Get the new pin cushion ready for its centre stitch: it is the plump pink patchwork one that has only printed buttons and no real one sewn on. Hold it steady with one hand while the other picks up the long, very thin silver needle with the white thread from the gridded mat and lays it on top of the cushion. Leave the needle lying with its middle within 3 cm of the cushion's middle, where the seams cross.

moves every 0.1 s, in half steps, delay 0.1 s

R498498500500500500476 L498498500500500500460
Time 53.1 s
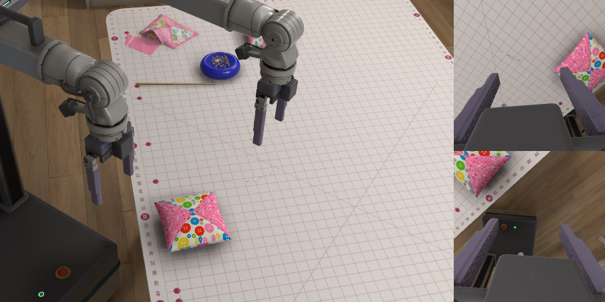C545 R459731454500600500446500416080e437668466 L534731497500600500446500416080e513668511

R506498499501498496500 L500498500500498498460
R516498498501492492500 L504498501499494494460
R527496496502486486500 L506496499499490490500
R535494493503482482500 L508496499500488486460
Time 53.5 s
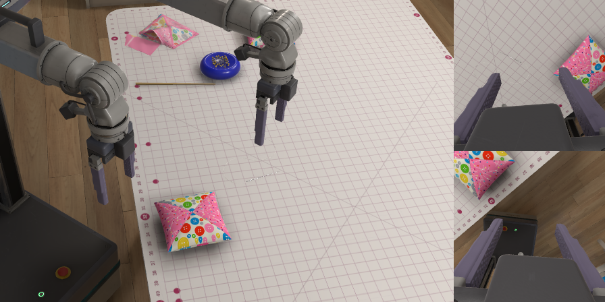C545 R461731454504600501450502414065e437668466 L535731497503600500449501414072e512668511

R543492494503478476500 L510494499499484482460
R549490495506476475500 L512492500499482480460
R551486497506474473500 L512492502499482480460
R551484499504474472500 L512490502499482480468
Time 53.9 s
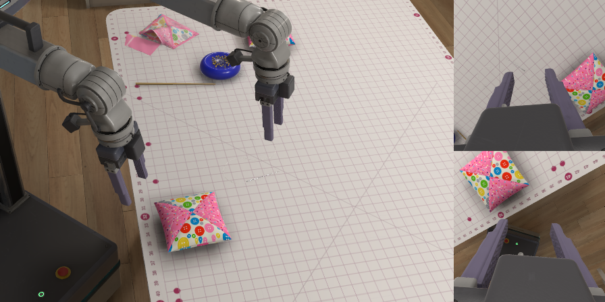C545 R471729452519598506465512407056e437668462 L537730497515599501459507409036e507668511

R548480503504474470500 L512488504497480477500
R546478504504472470500 L511486506497480477500
R542474506506472473500 L511484510499480480500
R539472508506474473500 L511484510499480480500
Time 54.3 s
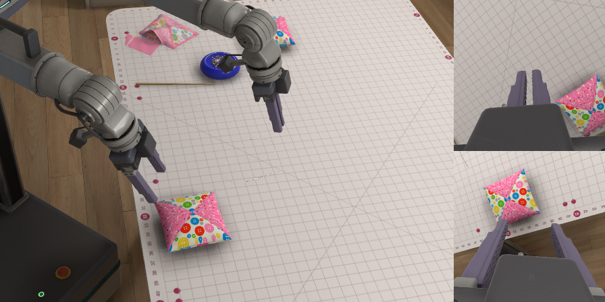C545 R482725453538591516490521403056e437668457 L540728498531595503476511404007e500668511

R539470510506474473500 L509482511499480478500
R535468511504474472500 L506480513499482478500
R530464514504474472500 L506478513499482478500
R526462516506474473500 L504476515499480480500
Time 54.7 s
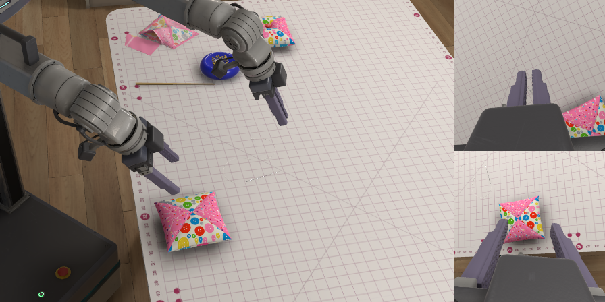C545 R489719455551581527513524404056e437668452 L542724500545589507491513401007e494668511

R524460516506474473500 L504476517499480480500
R520458517506472473500 L501474518499480480500
R516458518504472472500 L501472518499482480500
R514456518504474470500 L499472520499482478500
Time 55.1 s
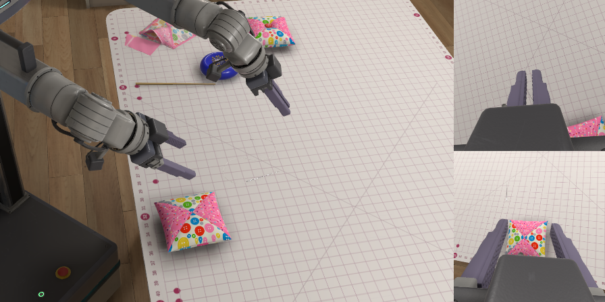C545 R494711458559569541536523410056e437668447 L543719504556582514507512401007e488668511

R507454519506474473500 L497470522499480480500
R503454519506474473500 L495470522499480480500
R499454518506474473500 L495468523499480480500
R497454518506472471500 L493468523499480478500
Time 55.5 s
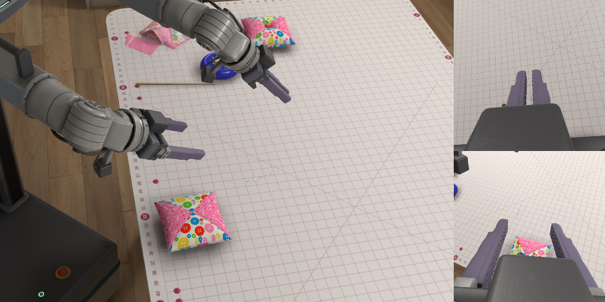C545 R495703462563555555556517419056e436668443 L542714508565573522522509403007e482668511

R493454519506472471500 L488468525499482478500
R488454516506474473500 L486468526499482480500
R484456516506476475500 L486468526499482480500
R484460514505478477500 L487470522499482482500
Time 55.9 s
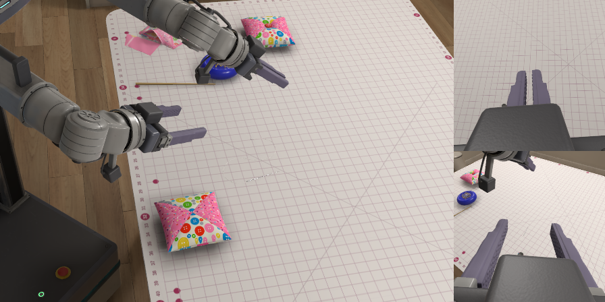C545 R493694465560541568573507432056e436668438 L540708513572563530536504407007e476668511

R486468510503482480500 L489474519500486486500
R489476507502486486500 L492482515499490490500
R491484505501490492500 L495488509
L495494505500498498500
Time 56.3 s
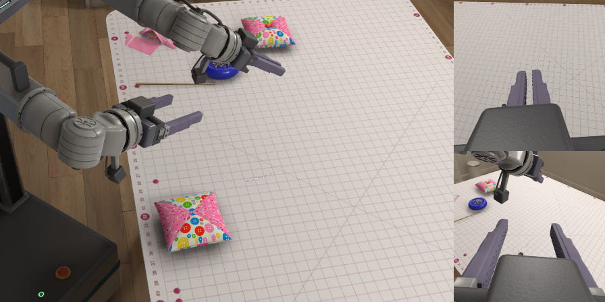C545 R491689467557533575580500440056e436668436 L538704516574557535543500410007e473668511

L498496502
hold
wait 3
R497496504500500500500
L497496504
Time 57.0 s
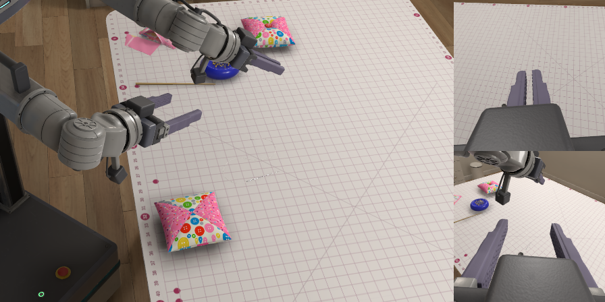C545 R491689467556533576580500440056e436668436 L538704516574557536543500410007e473668511

hold
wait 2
L500498500
R500502502 L500502500
R500510502e500512500 L500510502e500512500
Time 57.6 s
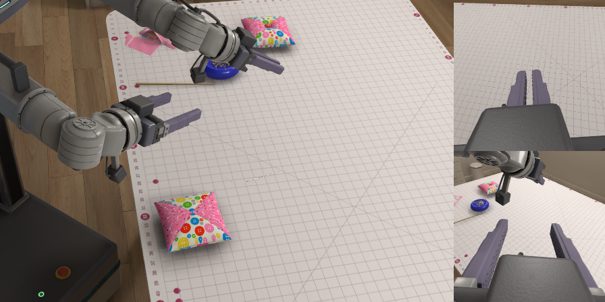C545 R491689467556533576580500440056e436668436 L538704516574557536543500410007e473668511

R500520502e498524500 L500520502e498524502
R498530500e498534500 L500530502e498534500
R498536500e498538500 L498536500e498538500
R498544500e500542500 L498544502e500542500
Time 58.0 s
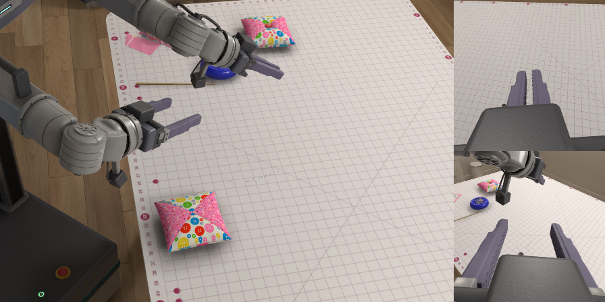C545 R491694467556533576580500440056e436674436 L538709516574557536543500410007e473674511

R500550502e500546502 L498550502e502546502
R500558502e501548504 L500558502e506548503
R500556502e502546502 L500556500500500498500e504546501
R500550502e500546502 L500550500e502546500
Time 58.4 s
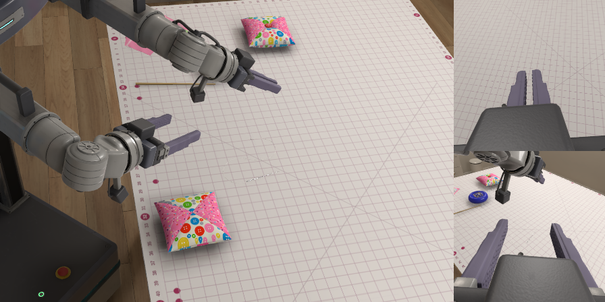C545 R491705467556534575580500440056e437684436 L538720516573558535543500410007e473684511

R498548502e500546502 L498550500e500546500
R498548502e498546500 L498548502e500546500
R498548500e498546500 L500548502e500546500
R500550500e500546500 L500552502e502546500
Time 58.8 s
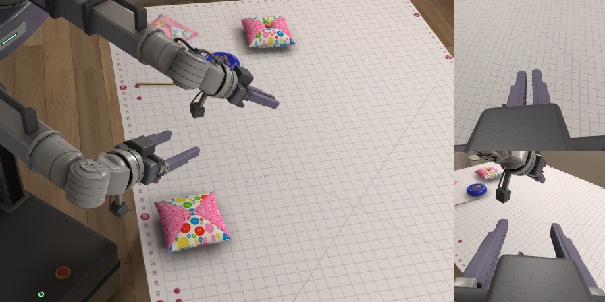C545 R491715467556534575580500440056e436694436 L538729516573558535543500410007e473694511

R500550500e500546502 L500552500e502546500
R500552502e500546502 L498552502e502546500
R498548502e498546502 L498548502e500546500
R498546502e498546502 L498548502e500546500
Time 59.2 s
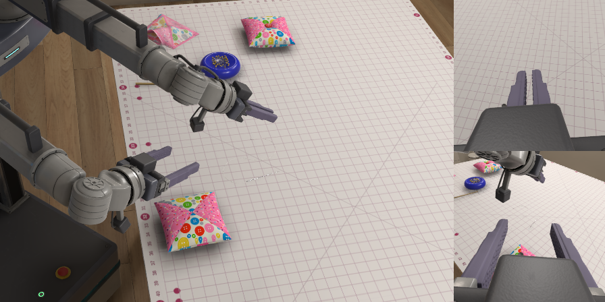C545 R491725467556535575580500440056e437704436 L538740516573559535543500410007e473704511

R498548502e498546500 L500548500e500546500
R500548500e500546500 L500550500e502546500
R500552500e500546502 L500554500e502546500
R500550502e500546502 L498552502e502546500
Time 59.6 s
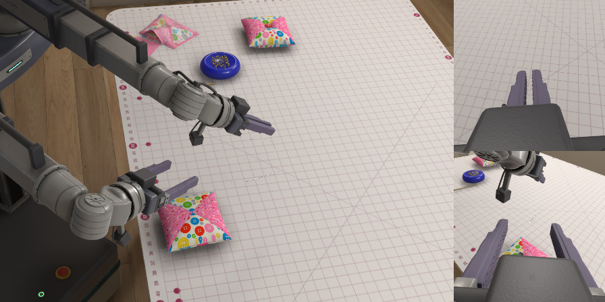C545 R491733467556534575580500440056e436711436 L538748516573558535543500410007e473711511

R500548502e500546502 L500548502e500546500
R500548502e500546502 L500550502e500546500
R498550500e500546500 L500550500e502546500
R498550500e498546500 L498550500e500546500
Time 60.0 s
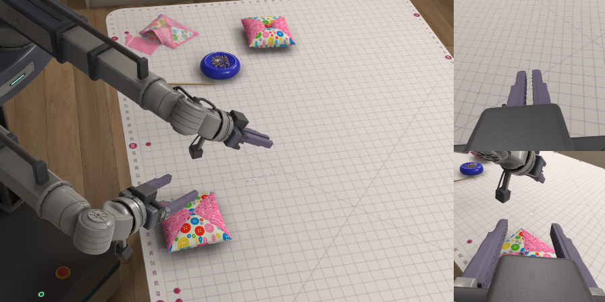C545 R491743467556534575580500440056e437721436 L538758516573558535543500410007e473721511

R498548500e500546500 L498550500e500546500
R500546502e500546502 L498548502e500546500
R500550502e500546502 L500550502e502546500
R500548502e500546502 L500548502e500546500
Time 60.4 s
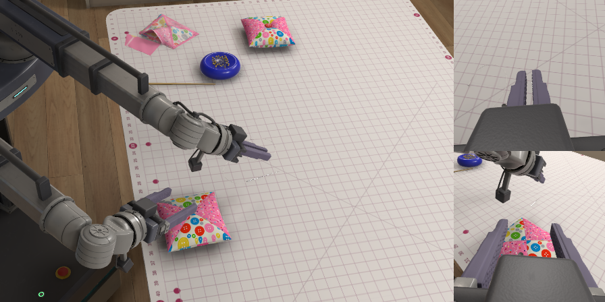C545 R491754467556534575580500440056e437734436 L538769516573558535543500410007e473734511

R500542500e498546500 L500544500e498546500
R498534500e498544500 L498534500e496544497
R498524500e498530500 L498524500e498530500
R498512502e498516502 L500512502e500516500
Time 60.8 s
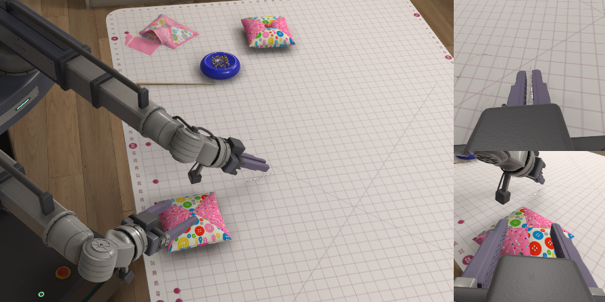C545 R491763467556533576580500440056e436743436 L538778516574557535543500410007e473743511

L500504502
R500498502
hold
hold
R500512500495500503500 L500504500500500502500
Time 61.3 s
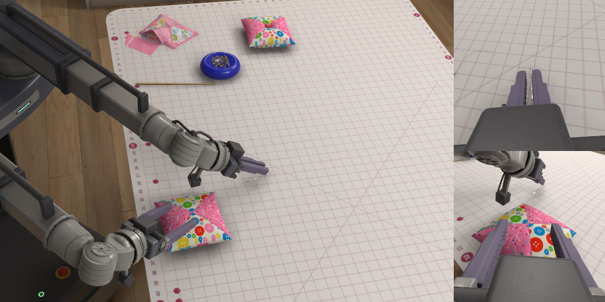C545 R491764467556533576580500440056e436743436 L538779516574557535543500410007e473743511

R500526500491502509500 L500508500497500504500
R502534500486502510500 L502512500497500506500
R502534502484500510497 L502514500497500508500
R502530502486500510496 L500512500497500508500
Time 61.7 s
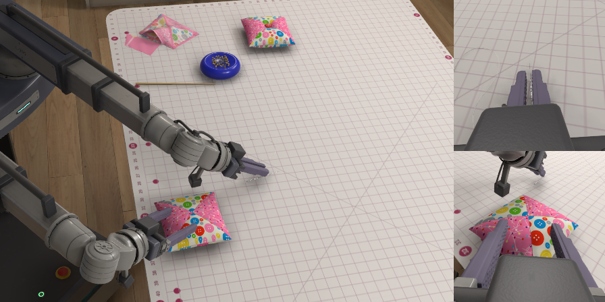C545 R491769467555541573580500440056e438744438 L538781516572560535543500410007e474744511

R500522502489500509500 L500510502495500507500
R498516502491500507497 L498508502
R500512502 L500506500497500504500
R502508502498500502497
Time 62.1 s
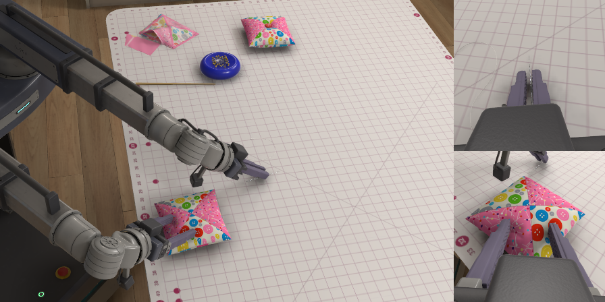C545 R491773467553548570580500440050e439743439 L538783516570564533543500410007e476743512

R502504502498500502500 L500502500500500502500
R502502502498500502497
hold
hold
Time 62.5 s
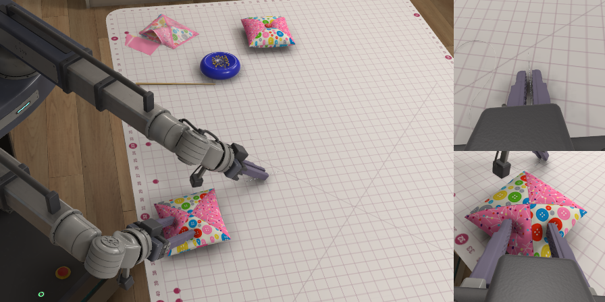C545 R491774467552549569580500440045e439743439 L538784516569564533543500410007e476743512

L500502500500500500497
hold
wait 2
L502502500
hold
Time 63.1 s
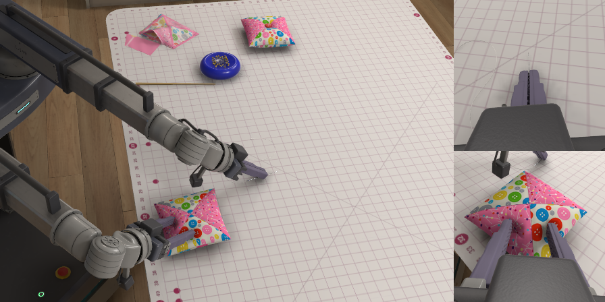C545 R491774467552549569580500440045e439743439 L538784516569564533543500410000e476743512

L502498500
L502492500503500496500
L502482500503500490500
L498472500506500487500
L498466500508500483500
L500462500508500483500
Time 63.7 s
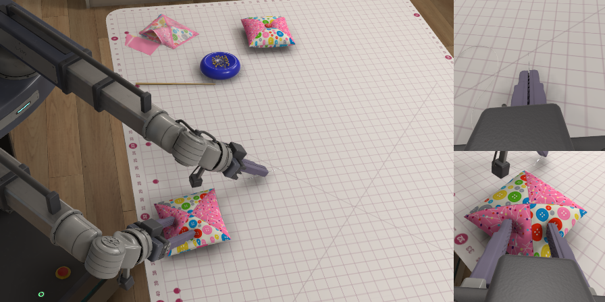C545 R491774467552549569580500440045e439743439 L538780516573558535543500410000e473743511

R502500502500500500497 L500470500506500487500
R502500502500500500496 L500484500503500492500
R502500502500500502509
hold
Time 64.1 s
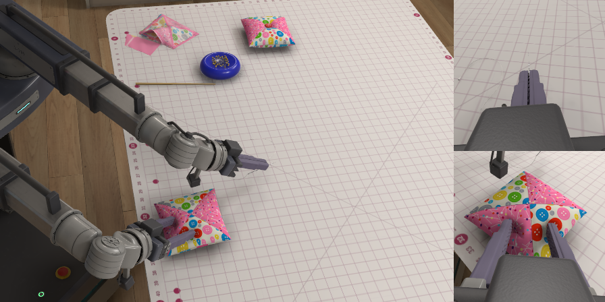C545 R491774467552549569580500440045e439743439 L538775516578551537543500410000e471743510

R500502502498500500509
R500500502498500500497
hold
hold
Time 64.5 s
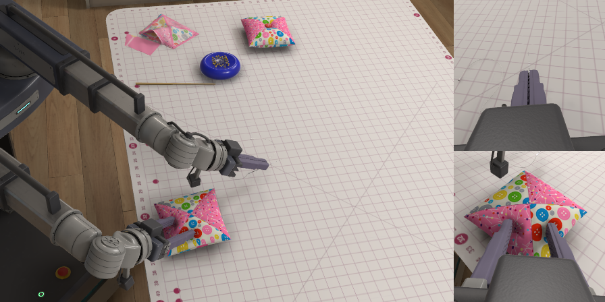C545 R491774467552549569580500440040e439743439 L538775516578551537543500410000e471743510

hold
L491490491503506496500
L480482481503512492500
L470474471506520489500
L464470467506524487500
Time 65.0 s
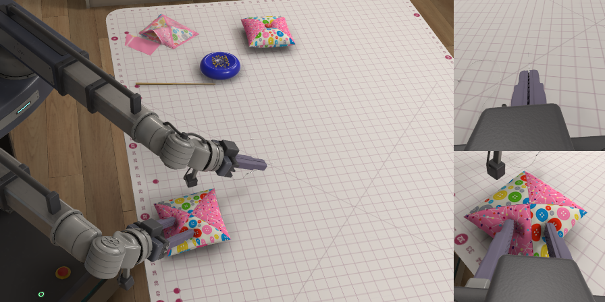C545 R491774467552549569580500440040e439743439 L535773513581547534538500408000e465743510

L461468460504530484500
L461468460502534484500
L461472460502538486500
L463476460502538488500
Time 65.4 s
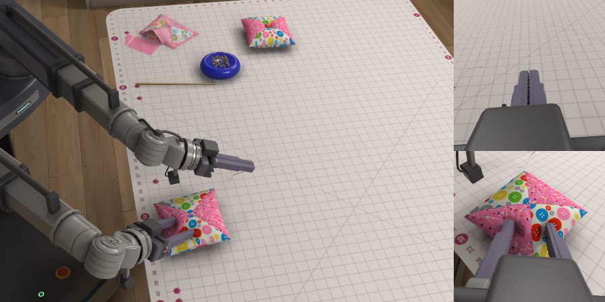C545 R491774467552549569580500440040e439743439 L527767505591538516517500401000e452743515

R502502502 L463482460501538492500
L463486462499538494500
L463490462499540496500
L463492462501540496500
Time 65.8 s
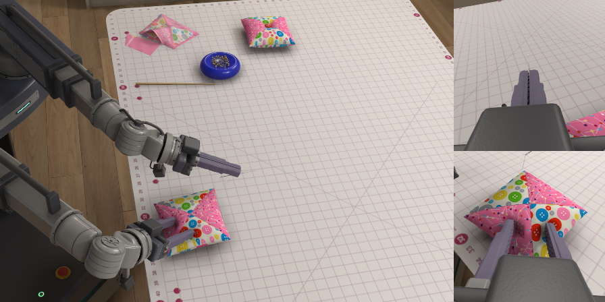C545 R491774467552549569580500440040e439743439 L520764498594533494493500400000e445743521

L465496463500538498500
L465500463500538500500
L463500462500538502500
L461500460500538500500
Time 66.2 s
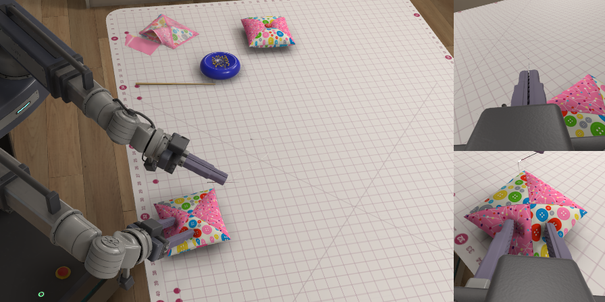C545 R491774467552549569580500440040e439743439 L513763490589531468466501406000e440743529

L459500458500538500500
L460500456500536502500
L458506456501532504500
L458514456505526507500
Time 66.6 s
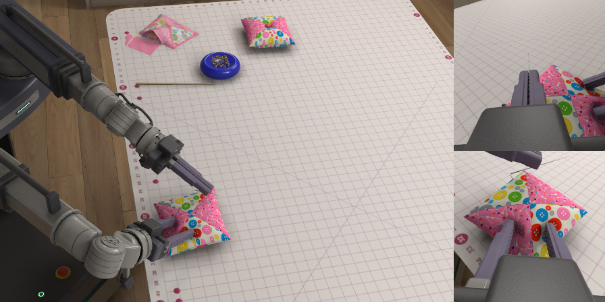C545 R491774467552549569580500440040e439743439 L503763480576532444441500420000e438743534

L467522465507516509500
L477526475509506509500
L488522486507502507500
L495516495505500507500
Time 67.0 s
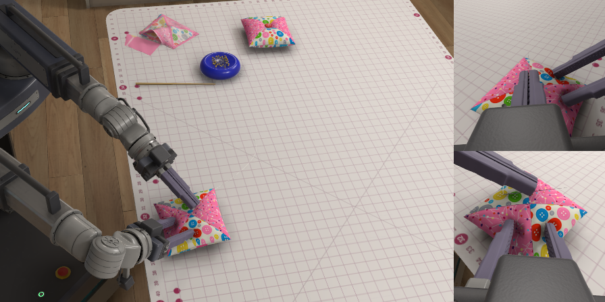C545 R491774467552549569580500440040e439743439 L497768474569539439433500425001e437743530

L498508500
L500504500502500502500
hold
hold
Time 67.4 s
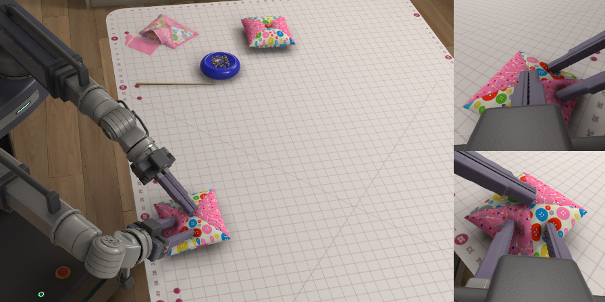C545 R491774467552549569580500440040e439743439 L497770473568542439433500426000e438743530

hold
L502498500500500500522
hold
hold
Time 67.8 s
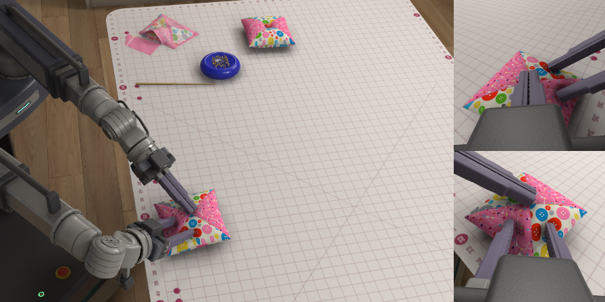C545 R491774467552549569580500440040e439743439 L497769473568542439433500426000e438743530

hold
hold
hold
hold
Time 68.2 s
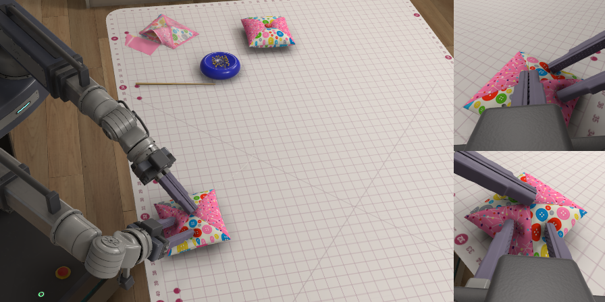C545 R491774467552549569580500440040e439743439 L497769473568542439433500426007e438743530

hold
hold
hold
R500502502500500502515 L500496502498500498500
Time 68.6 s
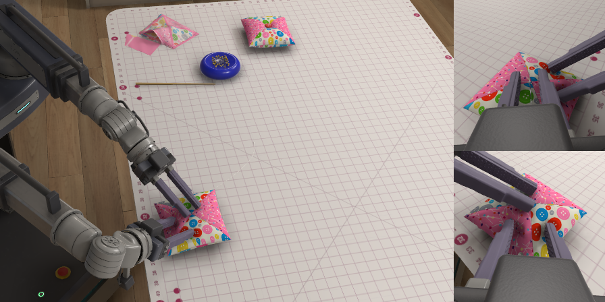C545 R491774467552549569580500440040e439743439 L497769473568542439433500426023e438743530

L500488502497500495500
L505478509493500491500
R502500502 L511466520490500488500
R502498502500500500500 L524458542486500486500
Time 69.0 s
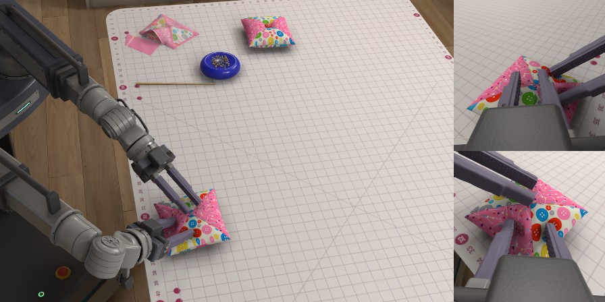C545 R491774467552549570580500440049e439743439 L498765475570535437433500426023e437743533

R502490502503500496500 L539458566488500486500
R500480500507500495500 L551466584490500488500
R497468495513500492500 L556476591493500493500
R486454484518500486500 L554484586497500495500
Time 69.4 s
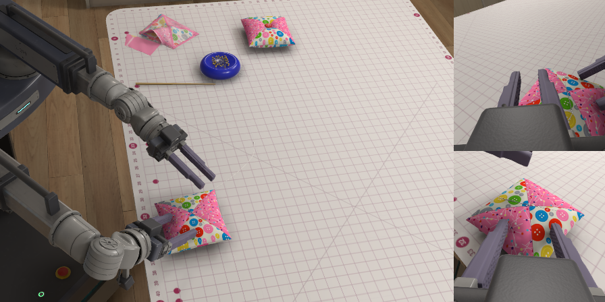C545 R491771466554544572580501440055e438743437 L507759491572525435433500426023e442743547

R471438464523500483500 L543490571
R457438445523500483500 L528494546500500498500
R447454430516500486500 L513496522
R446470428509500491500
